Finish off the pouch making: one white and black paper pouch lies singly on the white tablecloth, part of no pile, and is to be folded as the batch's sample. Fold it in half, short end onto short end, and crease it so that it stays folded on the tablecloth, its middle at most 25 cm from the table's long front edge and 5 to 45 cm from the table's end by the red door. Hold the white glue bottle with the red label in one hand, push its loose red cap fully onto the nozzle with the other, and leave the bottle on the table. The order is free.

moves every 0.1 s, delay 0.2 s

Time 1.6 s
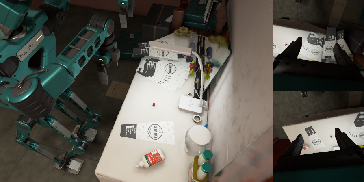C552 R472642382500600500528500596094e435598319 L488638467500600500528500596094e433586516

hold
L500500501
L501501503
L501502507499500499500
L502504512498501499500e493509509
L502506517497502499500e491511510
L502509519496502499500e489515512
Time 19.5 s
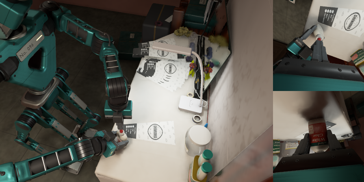C552 R484697338554567551431500572050e394633278 L483673338500599489600500497000e463631414

L500509500
L500511500
L500509500
L500510500
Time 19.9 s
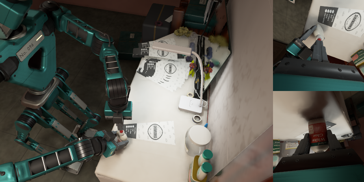C552 R484697338554567551431500572050e394633278 L483675338500599489600500497000e463632414

L500513500
L501516501
L501518501
L501520501
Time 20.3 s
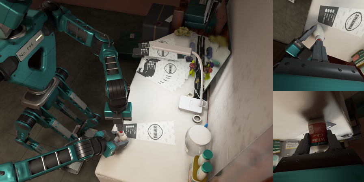C552 R484698338554567551431501573050e394633278 L483675338500599489600499497000e463633414

L501521500
L501522500
hold
L502522501
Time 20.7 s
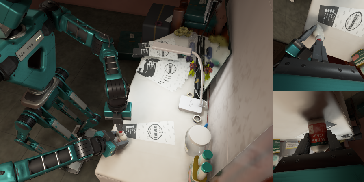C552 R484698338554567550431501573050e394633278 L483676338501599488600499496000e463633414

hold
L502523501
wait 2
L502512500
L502501501
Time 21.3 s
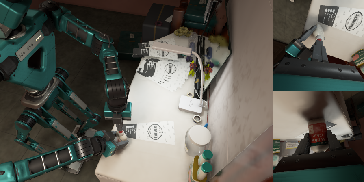C552 R484698338554567550431501573050e394633278 L483676338501599488600499496000e463633414

L503487507
R500499500 L502476517
R502493498497496498500 L502486533500499500500
R506488496492491495500 L504506547500497502500
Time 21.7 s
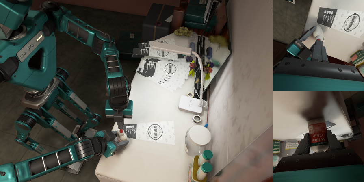C552 R484697338554567551431500572050e394633278 L484672340500599489600500497000e464632415

R511487494486483491500 L503514551500487507500
R513489492481476487500 L500512547500476512500e511520546
R513494491478474485500 L497508536500469515500e505518536
R513499492477473484500 L497504525500466516500e503512529
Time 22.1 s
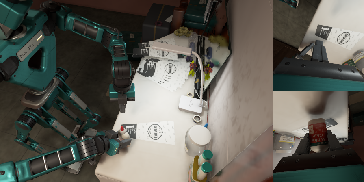C552 R487693336551570550419519556050e395632278 L485673359495599488599506511000e471638433

R512502492478473484500 L496502517499466516500e503507526
R512503492478473484500 L496500514499466517500e500510524
R512503491477473484500 L497500512499466517500e497514522
R512502491477473485500 L498500510500466516510
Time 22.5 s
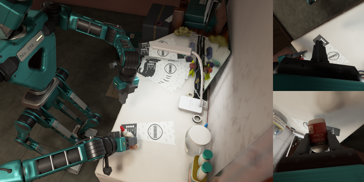C552 R493692332549574546414551509050e400632280 L483675370480596480577529557000e473644447

R512502491478473485500 L498499509500465516506
R513502492478473484500 L499499508499465517507
R513503492478473485500 L500499508499466516500
R513502492477473485500 L500499507499466516503
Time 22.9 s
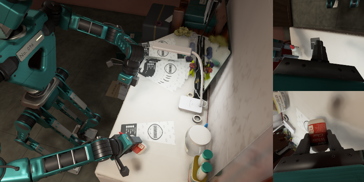C552 R498693328549577540436563456050e404633282 L482674375471589464528543585002e471650456

R513502491477473484500 L501499506499466516500
R513501492478473484500 L502499506499466516503
R513502492478473485500 L502500505499466516500
R513502491478473485500 L503500505499466517500
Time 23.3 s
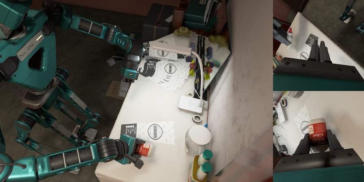C552 R504694325552578534478551417050e407634284 L482674377473581447471545584010e467657466

R514505491478473484500 L504500504499466517500
R515509491478474485500 L505500503500466516503
R513515492483480489500 L506500502500465516500
R511519494489487492500 L507500501499465516500e492506511
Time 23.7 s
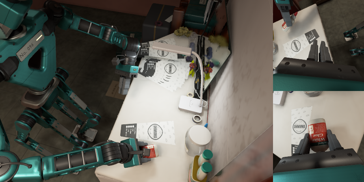C552 R510696321557576530524520405050e410636286 L484673379485574435423533555013e462663475

R508518496494492495500 L508500499499466516500
R505512497497496497500 L509501497499467516500
R503506498498498499500 L508501497499473513500
L506500498499480509500
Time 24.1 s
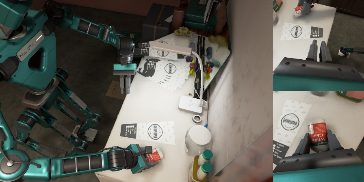C552 R515704319560574530543502410050e413641290 L487673380503572430401511507013e458666479

L503500499500489505500
hold
hold
hold
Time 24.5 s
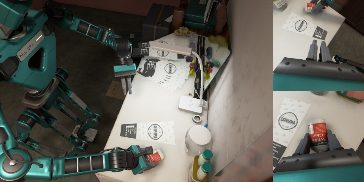C552 R516705318560575530544501410050e413642291 L490673379512572432402499482013e457668477

R500501500
R500504500
R500505501
R500505500
R499506500
R500500500
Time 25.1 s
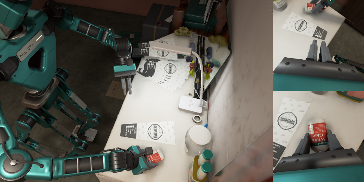C552 R516706318560574530543501410050e413643291 L489674379512572432402499482013e457668477

hold
hold
hold
hold
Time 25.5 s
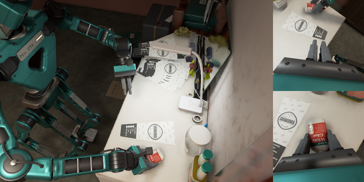C552 R516706318560574530544501410050e413643291 L490674379512572432402499482013e457668477

hold
R499500500500500500520
hold
hold
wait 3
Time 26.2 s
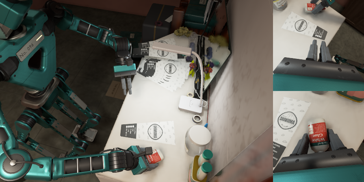C552 R515706318560574530543501410064e413643291 L490674379512572432402499482013e457668477

hold
hold
hold
hold
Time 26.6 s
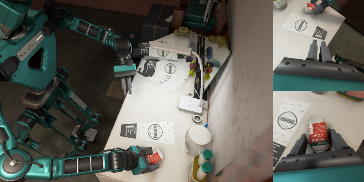C552 R515706318560574530543501410070e413643291 L490674379512572432402499482013e457668477

R499491500 L511504494
R497480499 L523509488
R492470499501499499500 L533515482499501499500
R485466503502499497500 L539519480
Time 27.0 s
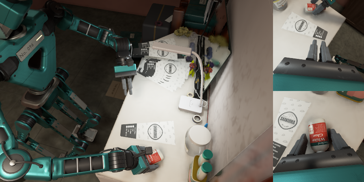C552 R515704318560574530543501410070e413642290 L491674378512572432402499482013e458668476

R474470512506497490500 L538522480
R463477522509495485487 L535524482499500499500
R459483525511495484500 L530525482
R461486525510494484474 L526525481
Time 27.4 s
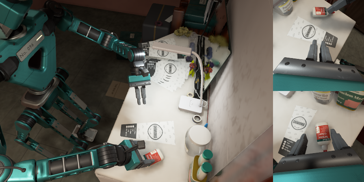C552 R508691320565568534546501411070e403637283 L507682370511572431401499483013e461667465

R467491521508495486500 L520524478
R473494517507496489478 L516524475
R478496515506497492500 L512524475
R480497513505497493480 L508523479
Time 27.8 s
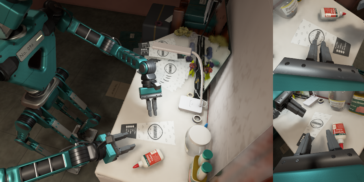C552 R491684330575546547553502415042e385639277 L519694361511571431401500483013e462666453

R480497513505497492500 L505517488
R477498515505497492480 L502511496
R474499516505497492500 L500505500
R472501516505497492500e467527513
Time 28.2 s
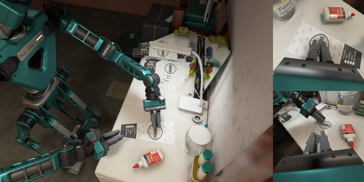C552 R482683336577533554557503418013e374645277 L523703352512571431401500483013e462663441

R470503517504498492500e465527517 L500500500
R467505520504498492500e462529523
R468514519504498492500e462532530
R473526518504498494500e467535536
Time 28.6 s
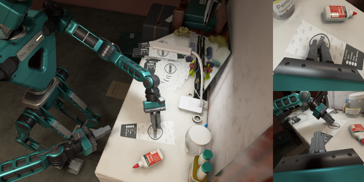C552 R469683343578520559560502420000e360657282 L523704352512571431401500483013e462664441

R481537517503499496500
R490545515
R498548513
R502546513
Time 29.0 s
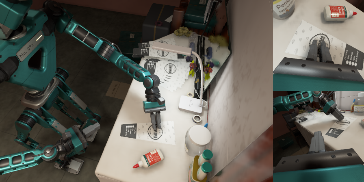C552 R457693351578509562562500421000e345672297 L523704352512571431401500483013e462664441

R507538515
R515526517
R518516516
R515508512
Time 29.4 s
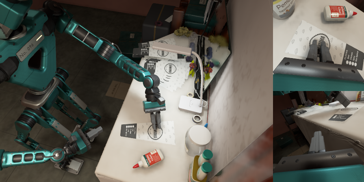C552 R458713357578508562562500421000e347683312 L523704352512571431401500483013e462664441

R510504508
hold
hold
hold
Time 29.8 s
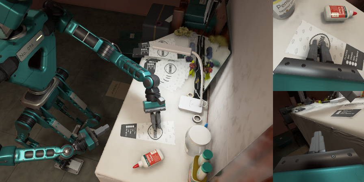C552 R465717363578508562562500421000e354688316 L523704352512571431401500483013e462664441

hold
R500500500 L500501500
L500503500
L500505500
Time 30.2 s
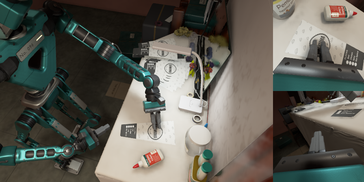C552 R465717363578509562562500421000e354688316 L523704352512571431401500483013e462664441

L500505500
L500505500
L500505500
L500506500
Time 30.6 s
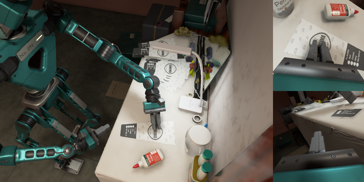C552 R465717363578509562562500421000e354688316 L523706352512571431401500483013e461664440

L500500500500500500500
hold
hold
hold
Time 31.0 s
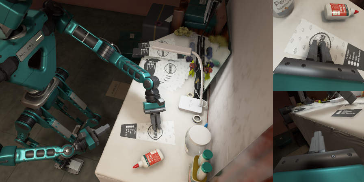C552 R465718363578509562562500421000e354688316 L523706352512571430401500483013e461664440

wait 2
L497501501
L494502502
L490502503500501501500
L487502504500502501500
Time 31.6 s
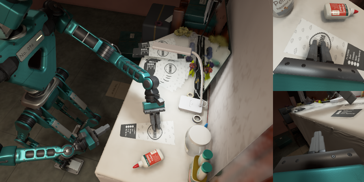C552 R465717363578509562562500421000e354688316 L522706353512571430401501483013e461665441

L486502505
L485502505
L484502505501502500500
L485502505
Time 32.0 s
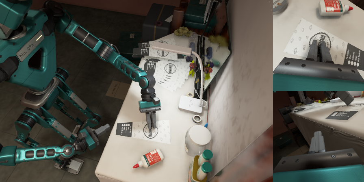C552 R465717363578509562562500421000e354688316 L517706354511570430401500485013e459668445

L485502505500502501500
L485502505500502501500
L484502505
L485502506500502500500
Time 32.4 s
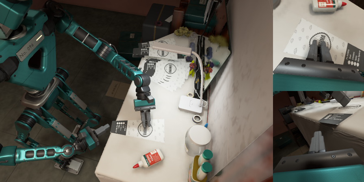C552 R465717363578509562562500421000e354688316 L510706356509570430401500487013e457672450

L485502506
L485502505500502501500
L487502504
L490502503
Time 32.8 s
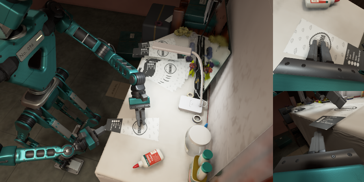C552 R465717363578509562562500421000e354688316 L504706358508570429401500489013e454675455

L494502502
hold
hold
L500496500
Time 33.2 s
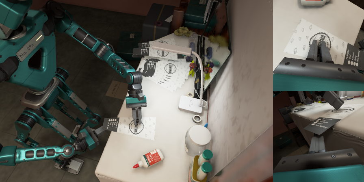C552 R465717363578509562562500421000e354688316 L501706359507570429401500490013e453677457

L502490501e507494502
L515489504
L528493506501500500500
L534497507
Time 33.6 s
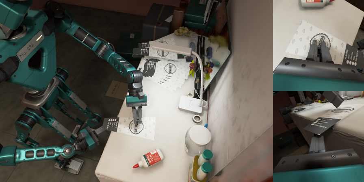C552 R465717363578509562562500421000e354688316 L502704360507570429400500490013e454676458

L534500508
L527507507
L517511504
L508511502
